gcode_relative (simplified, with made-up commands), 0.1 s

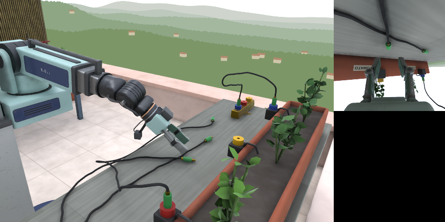R 214 -634 64, 35 -63 -69, 88 48 1, 46. Base. Camera -373 -1021 477, 73 56 -39, 61 -79 1

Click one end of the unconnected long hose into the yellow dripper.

G91 G1 X1.2 Y-3.0 Z-8.1 A-0.7 B0.0 C-0.5 S33.2
